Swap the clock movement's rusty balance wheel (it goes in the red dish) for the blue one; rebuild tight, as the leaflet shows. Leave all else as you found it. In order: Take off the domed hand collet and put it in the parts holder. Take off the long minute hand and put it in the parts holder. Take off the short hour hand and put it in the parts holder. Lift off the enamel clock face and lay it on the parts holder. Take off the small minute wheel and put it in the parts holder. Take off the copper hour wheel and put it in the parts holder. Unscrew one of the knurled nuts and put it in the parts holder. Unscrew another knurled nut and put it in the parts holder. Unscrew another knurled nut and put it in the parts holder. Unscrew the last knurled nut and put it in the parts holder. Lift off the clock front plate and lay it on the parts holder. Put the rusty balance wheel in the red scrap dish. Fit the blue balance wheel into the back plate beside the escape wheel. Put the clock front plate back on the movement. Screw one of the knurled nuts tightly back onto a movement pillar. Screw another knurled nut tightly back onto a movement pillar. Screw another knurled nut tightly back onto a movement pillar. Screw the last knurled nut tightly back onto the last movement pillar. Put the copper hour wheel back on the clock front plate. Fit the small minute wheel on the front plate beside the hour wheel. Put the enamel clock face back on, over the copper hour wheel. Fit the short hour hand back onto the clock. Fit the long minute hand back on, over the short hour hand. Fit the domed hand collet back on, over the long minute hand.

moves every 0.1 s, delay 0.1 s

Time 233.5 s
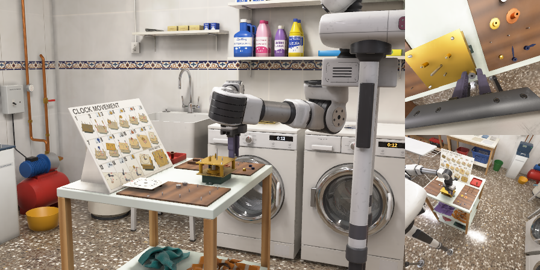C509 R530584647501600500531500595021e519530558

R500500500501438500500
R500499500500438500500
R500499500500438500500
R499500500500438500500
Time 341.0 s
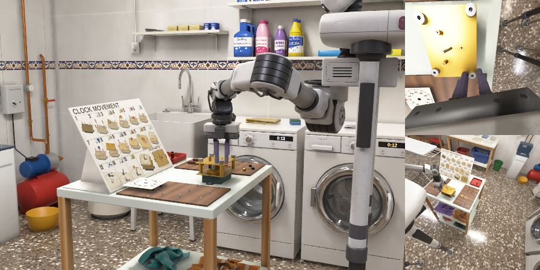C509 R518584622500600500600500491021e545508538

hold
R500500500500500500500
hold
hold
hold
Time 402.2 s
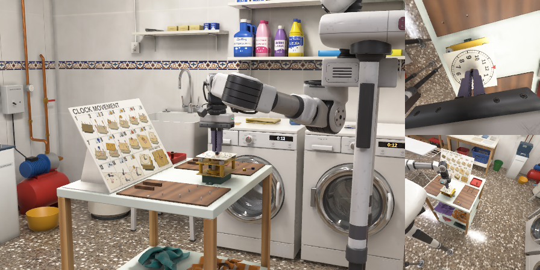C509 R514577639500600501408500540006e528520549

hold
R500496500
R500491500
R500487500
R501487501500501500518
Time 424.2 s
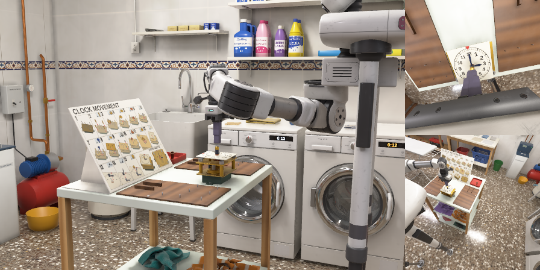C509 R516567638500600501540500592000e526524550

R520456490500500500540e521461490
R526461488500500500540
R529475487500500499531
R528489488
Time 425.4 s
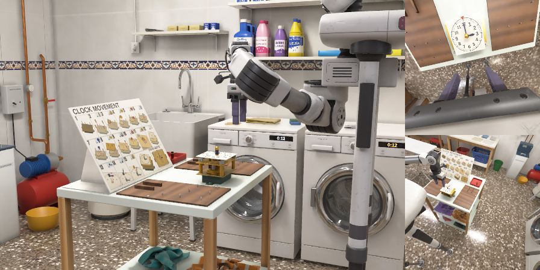C509 R533552631500600500540500592060e537513543

hold
hold
hold
hold
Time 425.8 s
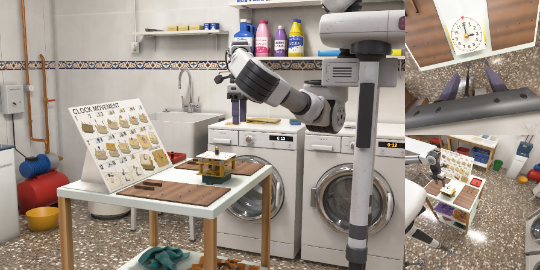C509 R533552631500600500540500592060e537513543

hold
hold
hold
hold
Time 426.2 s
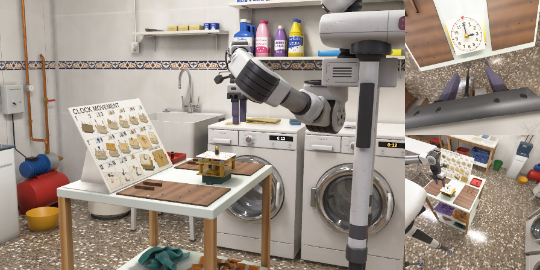C509 R533552631500600500540500592060e537513543

done
